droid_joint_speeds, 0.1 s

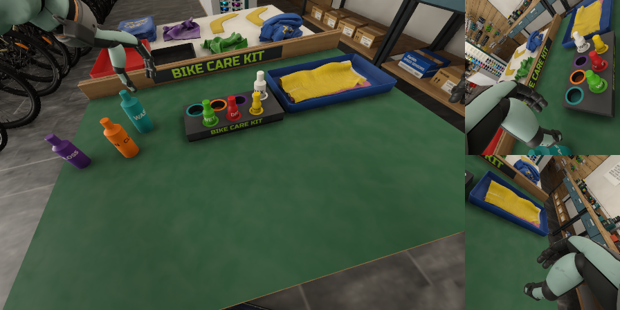R joints 134 92 -88 120 -124 93 -142, 556 -255 161, 0 0 -100, 99 -12 -1, 36, tips 13 15 105, 18 64 106, 3 64 105. L joints 99 94 -51 109 116 -89 58, 580 304 166, 0 1 -100, -98 19 0, 42, tips 13 -12 104, 18 -66 105, 3 -67 105. Torso joints 80. Base. Camera 273 21 356, 58 20 -79, 21 -97 -9

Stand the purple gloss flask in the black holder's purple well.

[0.00, 0.00, 0.00, 0.00, 0.00, 0.00, 0.00, 0.55, 0.000, 0.000, 0.000, 0.000, 0.000, 0.000, 0.000, 0.000, 0.000, -0.34, 0.77, 0.10, 0.22, 0.23, 0.50, -0.55, 0.48, 0.000, 0.000, 0.000, 0.000, 0.000, 0.000, 0.000, 0.000, 0.000, 0.000, 0.000, 0.000, 0.00]
